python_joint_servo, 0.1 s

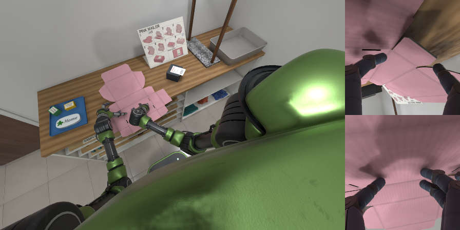R joints -35 6 91 -51 -83 -44, 585 -15 822, 68 16 -71, -13 99 10, 59, tips 0 -39 146, 12 38 146, -12 37 147. L joints -3 0 96 -3 -24 -134, 646 139 850, 58 -45 -68, 79 50 35, 104, tips 0 63 146, 12 -35 147, -12 -83 142. Torso joints 609. Base. Camera 82 -30 1594, 38 -21 -90, -48 -87 0
right.servo_j([-0.610, 0.102, 1.596, -0.883, -1.449, -0.768])
right.gripper.move(0.059)
right.move_thumb(0.000, -0.039, 0.146)
right.move_index(0.012, 0.038, 0.146)
right.move_middle(-0.012, 0.037, 0.147)
left.servo_j([-0.045, -0.002, 1.683, -0.054, -0.415, -2.343])
left.gripper.move(0.104)
left.move_thumb(0.000, 0.063, 0.146)
left.move_index(0.012, -0.035, 0.147)
left.move_middle(-0.012, -0.083, 0.142)
torso.move(0.609)
base.move(0.000, 0.000, 0.000)

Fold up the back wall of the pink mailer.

right.servo_j([-0.599, 0.105, 1.571, -0.861, -1.422, -0.754])
right.gripper.move(0.056)
right.move_thumb(0.000, -0.036, 0.146)
right.move_index(0.012, 0.035, 0.147)
left.servo_j([0.041, 0.014, 1.738, 0.129, -0.494, -2.531])
left.gripper.move(0.111)
left.move_thumb(0.000, 0.062, 0.145)
left.move_index(0.012, -0.058, 0.147)
left.move_middle(-0.012, -0.075, 0.146)
